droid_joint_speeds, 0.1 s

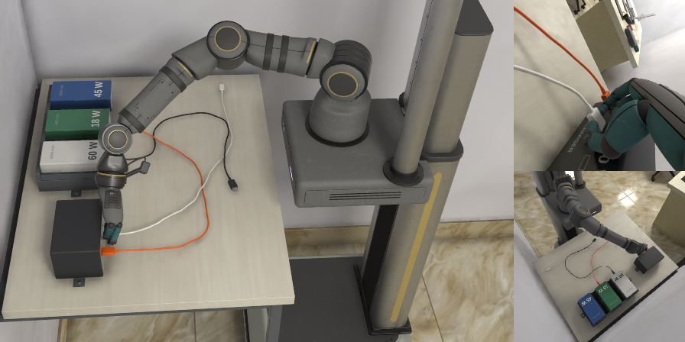R joints 18 79 56 67 -23 38 -91, 581 218 44, 26 6 -96, -13 99 3, 6, tips 17 26 91, 15 51 92, 5 38 53. Torso joints 575. Base. Camera 413 1276 1281, -10 -71 -70, -99 9 5

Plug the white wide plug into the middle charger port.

[0.00, 0.00, 0.00, 0.00, 0.00, 0.00, 0.00, 0.91, -0.001, -0.017, 0.000, 0.000, 0.015, 0.000, 0.000, 0.000, 0.000, 0.000, 0.000, 0.000, 0.00]
